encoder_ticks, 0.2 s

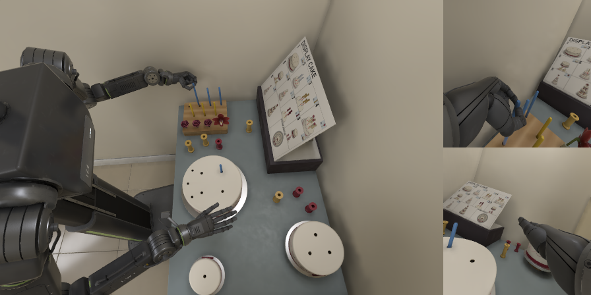R joints -30 27 -8 121 1 -15 42, 399 -186 186, 49 39 -78, 86 -10 49, 24, tips 47 87 62, 22 121 81, 4 126 89, -15 122 82, -33 103 71. L joints -26 28 22 105 54 -27 42, 435 407 193, 60 -54 -59, -67 -74 0, 0, tips 15 -28 90, 16 -45 91, 5 -37 53, -8 -35 47, -17 -33 44. Torso joints 856. Base. Camera 446 -340 953, 4 46 -89, 97 -23 -7
1702,2350,1957,3421,2064,1879,2525,24,47,87,62,22,121,81,4,126,89,-15,122,82,-33,103,71,1755,2361,2294,3237,2662,1736,2531,0,15,-28,90,16,-45,91,5,-37,53,-8,-35,47,-17,-33,44,856,0,0,2048

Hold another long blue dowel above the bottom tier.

1702,2351,1958,3421,2064,1881,2525,24,47,87,62,22,121,81,4,129,86,-15,121,82,-33,103,72,1719,2364,2297,3348,2652,1677,2554,0,16,-34,88,17,-39,88,5,-37,53,-8,-36,47,-17,-34,44,856,0,0,2048
